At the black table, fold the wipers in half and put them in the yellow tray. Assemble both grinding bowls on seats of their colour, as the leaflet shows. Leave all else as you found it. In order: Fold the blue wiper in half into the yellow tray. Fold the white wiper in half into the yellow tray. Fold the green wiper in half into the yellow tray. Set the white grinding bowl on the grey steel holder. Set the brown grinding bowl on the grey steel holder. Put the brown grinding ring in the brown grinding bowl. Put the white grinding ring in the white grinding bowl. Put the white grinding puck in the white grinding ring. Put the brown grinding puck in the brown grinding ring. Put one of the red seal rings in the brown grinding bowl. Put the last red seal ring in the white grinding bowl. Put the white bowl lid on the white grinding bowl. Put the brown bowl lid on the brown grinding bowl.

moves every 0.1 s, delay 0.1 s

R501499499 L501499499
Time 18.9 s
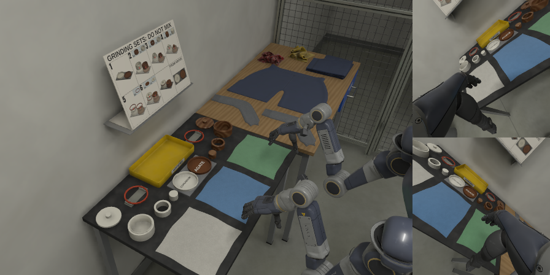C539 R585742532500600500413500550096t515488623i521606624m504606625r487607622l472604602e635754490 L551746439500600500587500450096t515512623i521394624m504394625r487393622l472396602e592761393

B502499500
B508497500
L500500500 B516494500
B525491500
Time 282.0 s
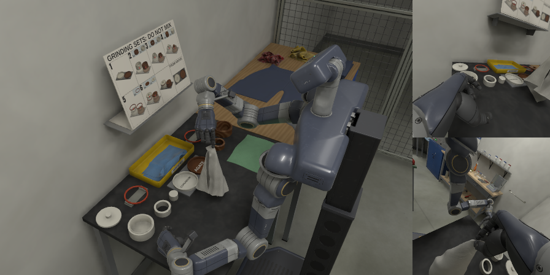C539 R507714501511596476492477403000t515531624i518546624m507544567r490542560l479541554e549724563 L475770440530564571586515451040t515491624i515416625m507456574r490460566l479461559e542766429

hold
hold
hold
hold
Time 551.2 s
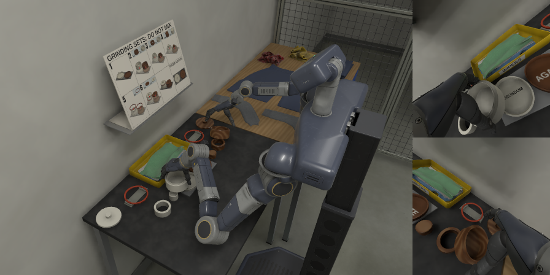C539 R519769611494597478407502536096t515472614i521621615m504622616r487622612l472617592e624710602 L471771515500600500587500451096t515511623i521397624m504397626r488401622l472400604e507748428

R502501504495496502500 L509501514t500470504r500504500e497498512
R502501503494496503500 L509502513e497499511
R503502504494496503500 L510502513e497499511
R503502504495496502500 L509502513r501505501e498499512
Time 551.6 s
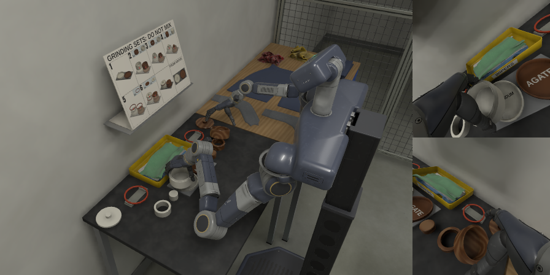C539 R519770613491595469405501530096t515472614i521621615m504622616r487622612l471618591e624714600 L474773521500600500587500451096t515511623i521397624m504397626r487401622l472400604e505748433

R502501504495496502500 L508503512e498499511
R501502503495497502500 L507503511e498499509
R501501502496498502500 L506501508
R501500501498498501500 L505499505
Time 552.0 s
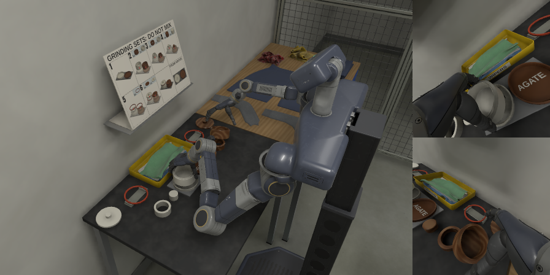C539 R520771615491592462403500524096t515472614i521621615m504622616r487622612l471618591e622719599 L478775527500600500587500451096t515511623i521397624m504397626r487401622l472400604e505748438

L503498502
R501499499500500500500
hold
L500498498
hold
Lt498471504m501515500
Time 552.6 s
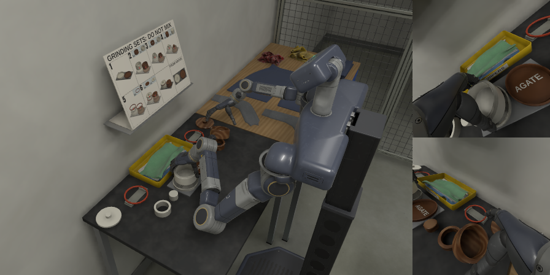C539 R520771616491591460403500523096t515472614i521621615m504622616r487622612l471618591e621720599 L478776528500600500587500451096t515511623i521397624m504397626r487401622l472400604e505748439

R502499498 L501497498
hold
R502499498
L501497498
hold
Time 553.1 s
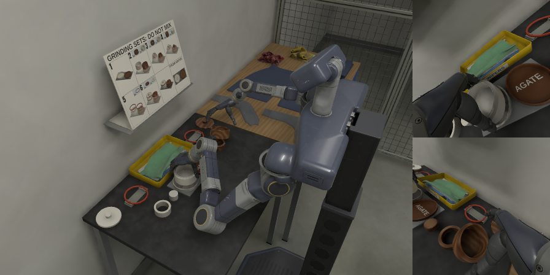C539 R521771615490591460403500523096t515472614i521621615m504622616r487622612l471618591e622720599 L478776528500600500587500451096t515511623i521397624m504397626r487401623l472400604e505748439

hold
L500498499
L499499499
L499500499
L500501498
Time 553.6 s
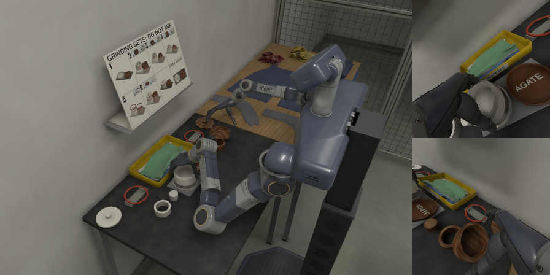C539 R521772615491591460403500523096t515472614i521621615m504622616r487622612l471618591e622720599 L478776528500600500587500451096t515511623i521397624m504397626r487401623l472400604e505748439

L500501498501501500500
L500501499
L500501499500500500500
L500501499
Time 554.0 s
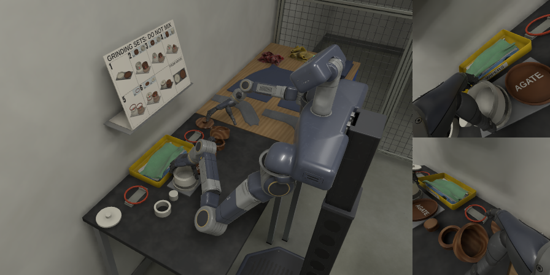C539 R521771615491591460403500523096t515472614i521621615m504622616r487622612l471618591e622720599 L478778528500600500586500450096t515511623i521397624m504397626r487401623l472400604e506748438

L501501499
L501501498
L501501498
L501501498
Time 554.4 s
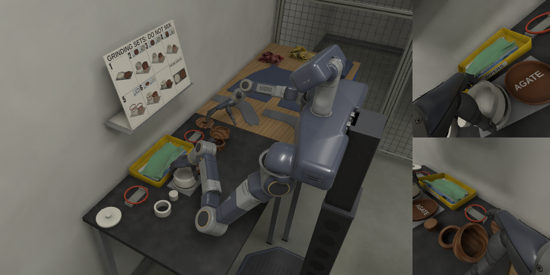C539 R521771615491591460403500523096t515472614i521621615m504622616r487622612l471618591e622720599 L478779528500600500587500450096t515511623i521397624m504397626r487401623l472400604e506749438

L501501499
L500501499
L501501499
L501501498
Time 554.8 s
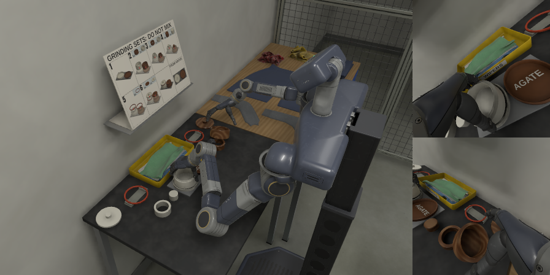C539 R521771615491591460403500523096t515472614i521621615m504622616r487622612l471618591e622720599 L478781528500600500587500450096t515511623i521397624m504397626r487401623l472400604e507750438

L500501498
hold
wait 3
L501498499
L501499499
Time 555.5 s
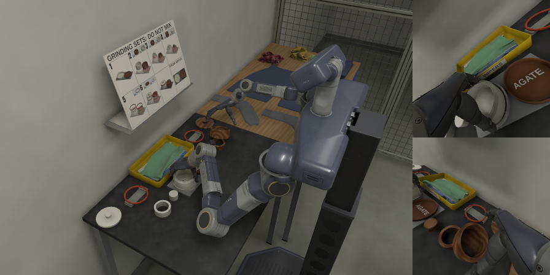C539 R521771615491591460403500523096t515472614i521621615m504622616r487622612l471618591e622720599 L478782528500600500587500450096t515511623i521397624m504397626r487401623l472400604e508750438

hold
L500499499t497471504m501515501r502504500
L500499499
L501499499
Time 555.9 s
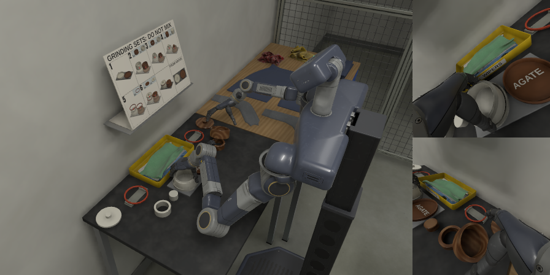C539 R521771615491591460403500523096t515472614i521621615m504622616r487622612l471618591e622720599 L478783528500600500587500450096t515511623i521397624m504397626r488401622l472400604e508750438

L501499498r501505501
L501499498
L500500499
L500500499500499500500
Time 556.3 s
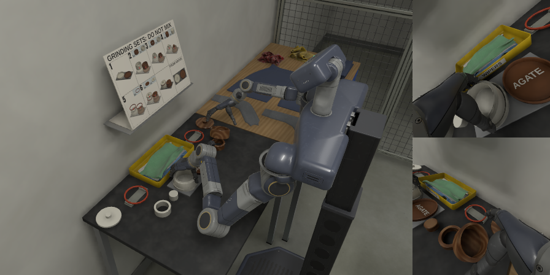C539 R521771615491591460403500523096t515472614i521621615m504622616r487622612l471618591e622720599 L478783528500600500587500450096t514511623i521397624m504397626r488401622l472400604e508751438

L500500498
L501501498
hold
L500497499500500500500
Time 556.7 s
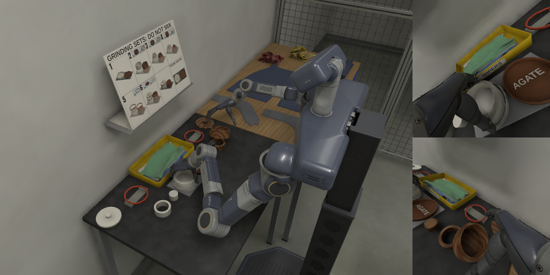C539 R521771615490591460403500523096t515472614i521621615m504622616r487622612l471618591e622720599 L478784529499600500587501451096t514512623i522397624m504397626r488401622l472400604e508751438

L500497498t500471504i497516503
L500498498500500499500
hold
hold
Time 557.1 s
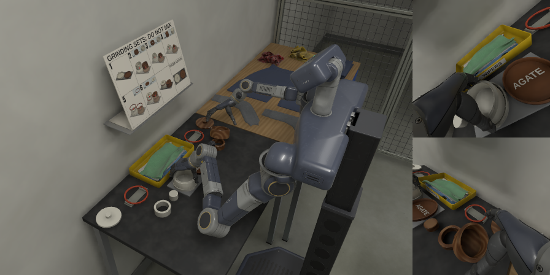C539 R521772615491591460403500523096t515472614i521621615m504622616r487622612l471618591e622720599 L478784528499600500587501450096t515511623i521397624m504397626r488401622l472400604e508751438

hold
Lt499475504i498514503m501513500r501504501l500501501
R500500498 L501500498t500490503i499506502m500505501r500502500l500500501
R500501498 Lt500501500i500499500m500499500r500499500l500499500
R500502497501501500500 Lt500501500i500498500m500498500r500498500l500497498
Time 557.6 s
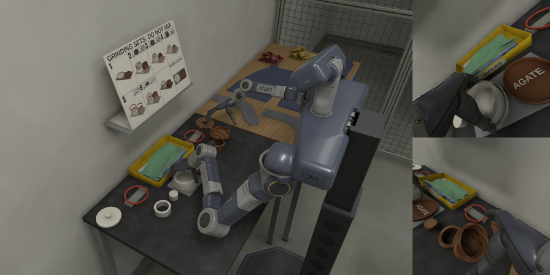C539 R521772615490591460403500523096t515472614i521621615m504622616r487622612l471618591e622720599 L478784528499600500587501450096t515513623i521396624m504397626r488401623l472400605e508751438

R500502497 Lt500501500i500498500m500497499r500497500l501499499
R500502497 L500499498t500502500i499499500m500496498r500496500
R499502497 L500494498500500499500t500505497i499492496m500492495r500491497l500490494
R499503497500501500500 L501488498m500495497r500492497
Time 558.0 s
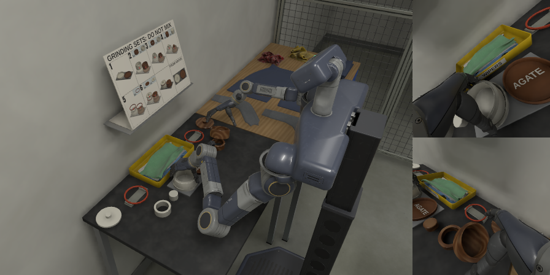C539 R520773615490591461403500524096t515472614i521621615m504622616r487622612l471618591e622721599 L478783528500600500587500450096t515515622i522391623m504393625r488397622l473402605e508751438

R500503497 L501483499t500501499i500498498m500498499r500494497l499492495
R500502498 L500481497i500503501l499497498
R500502498501500500500 L496481490t500498501l499500500
R499502497 L492483482
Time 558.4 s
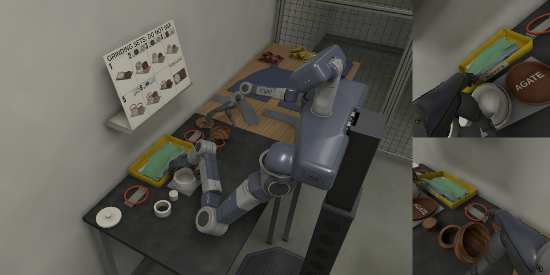C539 R520775614490591461403500525096t515472614i521621615m504622616r487622612l471618591e622721598 L478777528500600500587500450096t515518620i521387621m504388623r488389619l472391599e506749439

R499502497 L488488477i500501500
R500502497 L487494475e501499482
R500502497 L487498476e502500481
R500502497 L487499476e504501482
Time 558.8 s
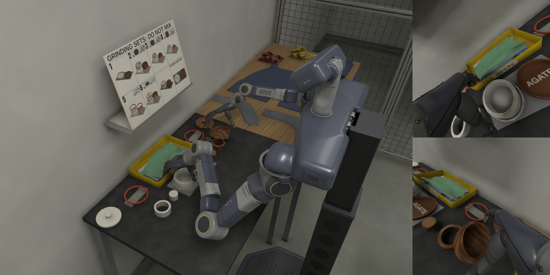C539 R520776614490592461403500525096t515472614i521621615m504622616r487622612l471618591e622722598 L473772519500600500587500450096t515517620i521389621m504389623r488388619l472392599e507749432

R500503497 L487500475
R500503498 L487500475
R500502498 L487500475
R500502497 L487500475
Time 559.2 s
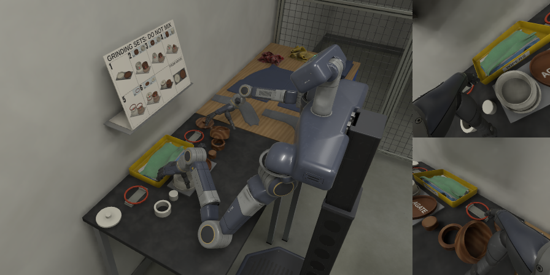C539 R519778613490592461403500525096t515472614i521621615m504622616r487622612l471618591e622723598 L467772509500600500587500450096t515517620i521389621m504389623r488388619l472392599e509750424

R500503497 L487500476
R501503498 L487500476e504499486
R501502498 L488503476e505499486
R500502497 L488506477
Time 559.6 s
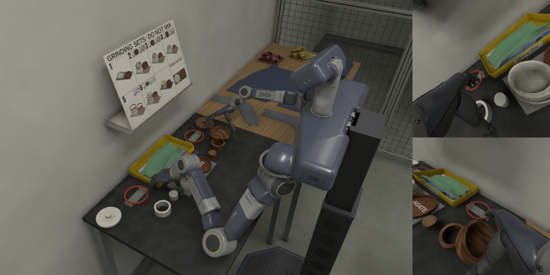C539 R519779612490592461403500525096t515472614i521621615m504622616r487622612l471618591e621724597 L461772498501600500587500450096t515517620i521389621m504389623r488388619l472392599e513750418

R500502497 L489508480
R500502498 L491509483
R501501499 L494507487
R501500499 L496505491
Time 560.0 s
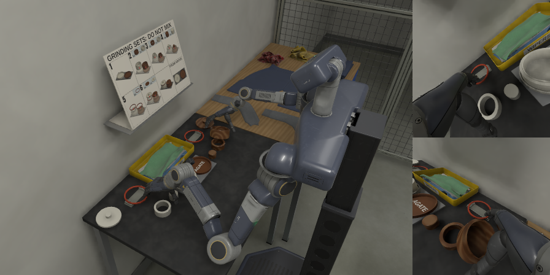C539 R519780612490592461403500525096t515472614i521621615m504622616r487622612l471618591e621725597 L456776490501600500587500450096t515517620i521389621m504389623r488388619l472392599e517752413

L498503495
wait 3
L501499499
hold
hold
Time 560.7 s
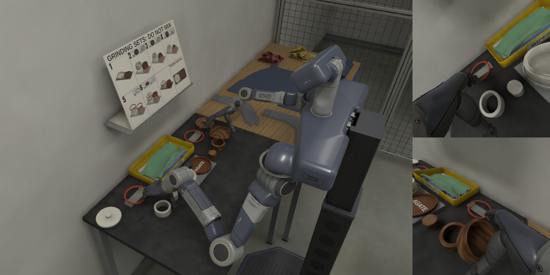C539 R519781612490592461403500525096t515472614i521621615m504622616r487622612l471618591e621725597 L455777487500600500587500450096t515517620i521389621m504389623r488388619l472392599e518752412

L501499500
hold
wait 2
Rt500505504i500492505m500495504r500495504l501497503
hold
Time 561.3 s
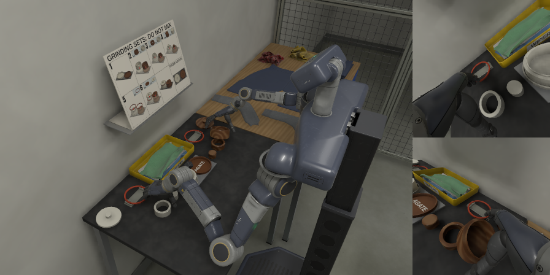C539 R519781612490592461403500525096t515472614i521621615m504622616r487622612l471618591e621725597 L455777487500600500587500450096t515517620i521389621m504389623r488388619l472392599e518752412

Ri500492505m500494504r500495504l500496504
Rt500503501i500493504m500494504r500494504l500495504
Ri500493504m500494503r500494504l500495504
Rt500502501i500493503m500494503r500493503l500495503
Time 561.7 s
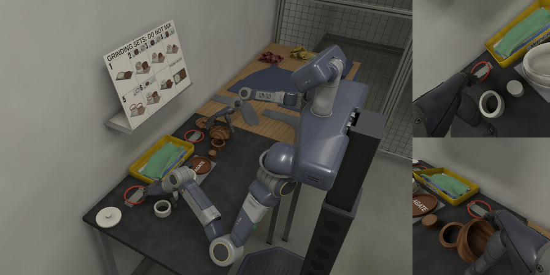C539 R519781612490592461403500525096t515478618i521612621m504615621r487616617l472613596e621725597 L455777487500600500587500450096t515517620i521389621m504389623r488388619l472392599e518752412

Rt500503502i500494503m500494503r500493503l500495503
Rt500503502i500495502m500495502r500494502l500495504
Rt500506503i500501500m500495501r500496501l500496503
Rt500506503m500495500r500494500
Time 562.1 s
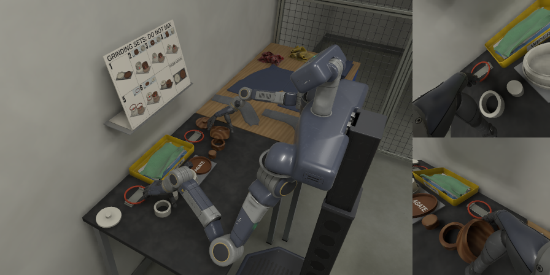C539 R519780612490592462403500525096t515481620i521605624m504607625r487607621l472606600e621725597 L455777487500600500587500450096t515517620i521389621m504389623r488388619l472392599e518752412

Rt500506502m500494500r500495500l500498502
Rt500505502m500494500r500495500
Rt501506502i500496502m500498501l500495503
Rt501520504i500488503m500494501
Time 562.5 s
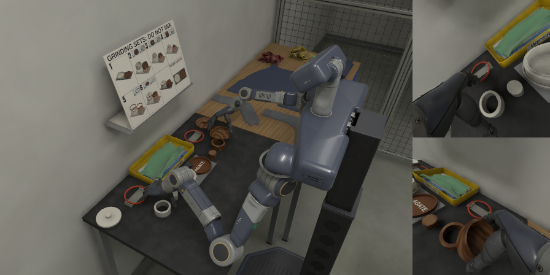C539 R519780612490592462403500525096t515486622i521606624m504603625r487600621l472603603e621725597 L455777487500600500587500450096t515517620i521389621m504389623r488388619l472392599e518752412

Rt501534504i500482504m500490501l500498501
Rt501536503i499482504m500488501
Rt501539504i499477504m500482500r500497500l500498501
Ri499476504m500481500r500494501l500496502
Rt500539504
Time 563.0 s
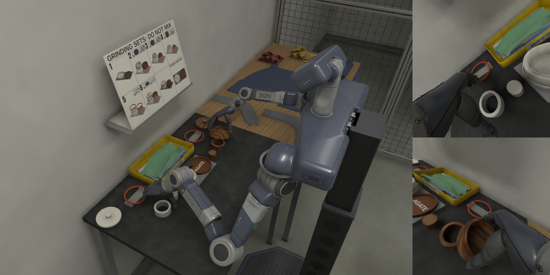C539 R519780612490592461403500525096t515489623i521604625m504603625r487599621l472598606e621725597 L455777487500600500587500450096t515517620i521389621m504389623r488388619l472392599e518752412

Rm500483500
hold
Ri500479503
hold
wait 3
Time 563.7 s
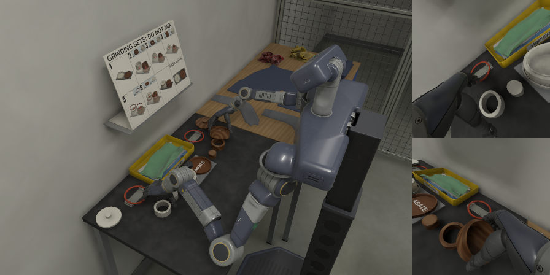C539 R519780612490592462403500525096t515487623i521601625m504602625r487597622l472595607e621725597 L455777487500600500587500450096t515517620i521389621m504389623r488388619l472392599e518752412

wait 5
R500499498t499541504i499481503m501484500
R500497498
R501495498
R501494499
R500492500
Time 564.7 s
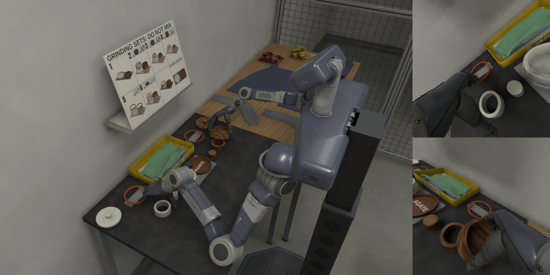C539 R519780611490592461403500525096t514488623i521601625m504602625r487597622l472595607e622724597 L455777488501600500587500450096t515517620i521389621m504389623r488388619l472392599e518752412

R500492499
R501493499501501500500
R501493499502502499500e501492503
R500493498503502499500e502489504
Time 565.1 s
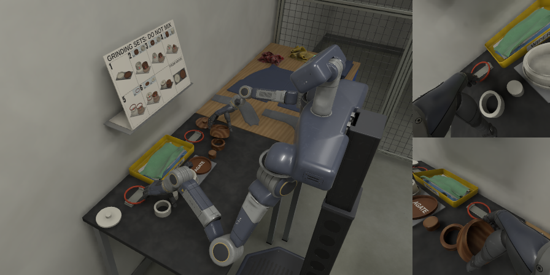C539 R519778612490592463403500526096t514488623i521601625m504602625r487597622l472595607e622723597 L455777488500600500587500450096t515517620i521389621m504389623r488388619l472392599e518752412

R501494498505503498500
R501494498505504498500
R500494498505504498500
R500495497505503498500t502540504r501496500
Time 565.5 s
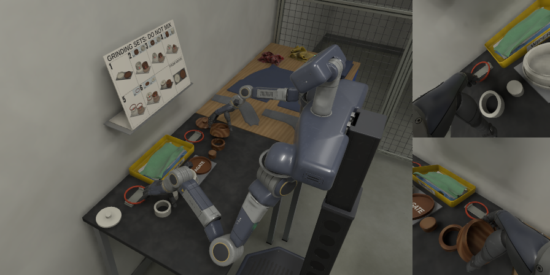C539 R519776611491595469405501531096t514488623i521601625m504602625r487597622l472595607e624719599 L455777488501600500587500450096t515517620i521389621m504389623r488388619l472392599e518752412

R501496497504502498500
R501496498503502499500
hold
hold
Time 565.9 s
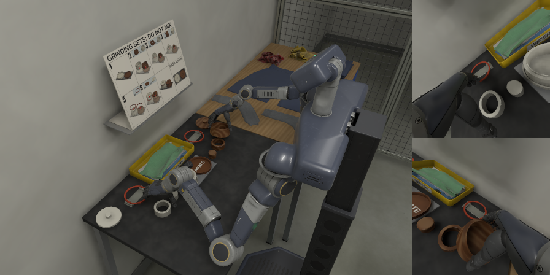C539 R519775611492596475406501534096t515488623i521602625m504602625r487597622l472595607e624715600 L455777488500600500587500450096t515517620i521389621m504389623r488388619l472392599e518752412

hold
R500497499501500500500
R500496498503501499500
R500495497504503498500
R499494495505503498500
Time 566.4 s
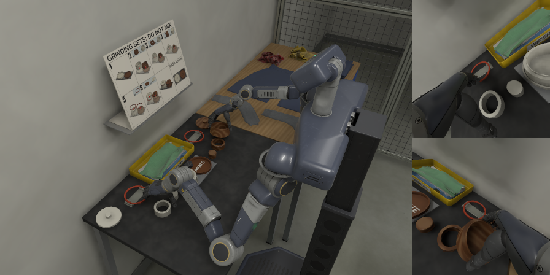C539 R519775611493597476406501535096t515488623i521602625m504602625r487597622l472595607e624714600 L455777488500600500587500450096t515517620i521389621m504389623r488388619l472392599e518752412

R499494493505503498500
R498494492505504498500t499540504i500481503m500483500r501495501e495487504
R498495491505504498500e493487504
R498496491505503498500e492492503
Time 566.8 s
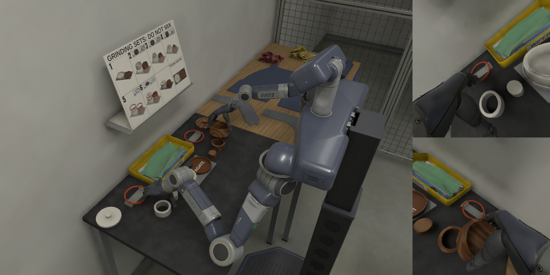C539 R518773609495599484408502540096t515488623i521602625m504602625r487597622l472595607e623709602 L455777488500600500587500450096t515517620i521389621m504389623r488388619l472392599e518752412

R496497488505503498500e490494503
R495498484505503498500r500496500
R494498481505503498500
R492498478505503498500
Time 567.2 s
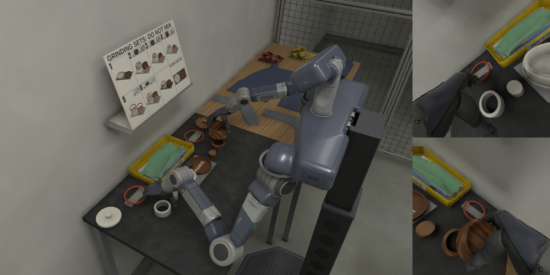C539 R517773604497600492411501545096t515488623i521602625m504602625r488597622l472595607e620707603 L455777488500600500587500450096t515517620i521389621m504389623r488388619l472392599e518752412

R491498475505503498500
R491498474504502499500
R491498476503501499500e479503500
R491498477e479501500
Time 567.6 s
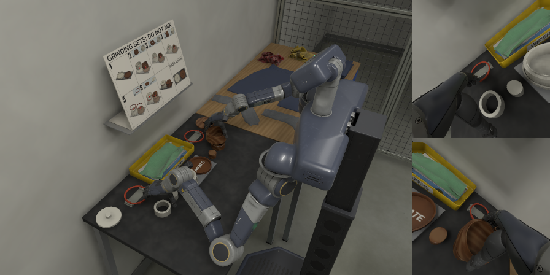C539 R513773594499600499413500549096t515488623i521602625m504602625r487597622l472595607e612709603 L455777487500600500587500450096t515517620i521389621m504389623r488388619l472392599e518752412

R491498478e481502499
R491499479e482504498
R491499479e482504498
R491498479e481505497
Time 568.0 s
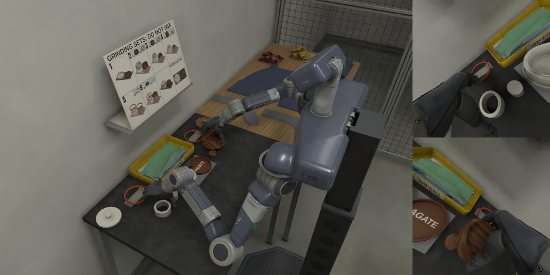C539 R508773585500600500413500549096t515488623i521602625m504602625r487597622l472595607e604710603 L455777487500600500587500450096t515517620i521389621m504389623r488388619l472392599e518752412

R491498480e481503497
R491498480e480502496
R491499479e480504495
R491499479e480503495
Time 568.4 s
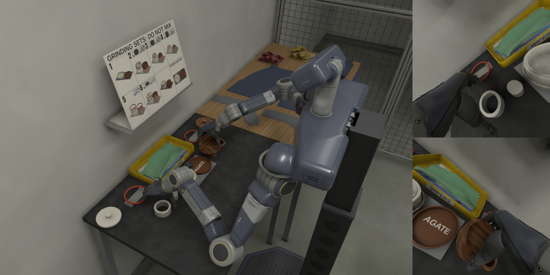C539 R504773576500600500413500549096t515488623i521602625m504602625r487597622l472595607e596712602 L455777487500600500587500450096t515517620i521389621m504389623r488388619l472392599e518752412

R491499480e480502495
R491499481e481503494
R491499481t498539504i499482503r501495501e480502493
R490499481e480503492
